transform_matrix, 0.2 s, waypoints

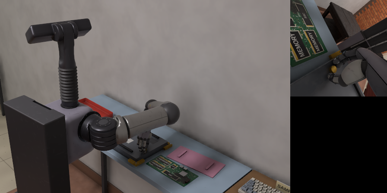R 420 -74 45, 0 1 -100, -97 -24 0, 24, tips 13 21 104, 20 59 105, 5 58 105, -8 34 53. Base. Camera -711 -957 991, 71 56 -43, 63 -78 3
matrix: 0.235 -0.972 0.003 0.420 -0.972 -0.235 0.009 -0.074 -0.008 -0.005 -1.000 0.045; gripper: 0.024; thumb: 0.013 0.021 0.104; index: 0.020 0.059 0.105; middle: 0.005 0.058 0.105; ring: -0.008 0.034 0.053
base: 0.000 0.000 0.000

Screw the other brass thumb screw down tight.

matrix: 0.762 -0.648 -0.002 0.420 -0.648 -0.762 0.001 -0.073 -0.003 0.000 -1.000 0.046; gripper: 0.025; ring: -0.009 0.034 0.055
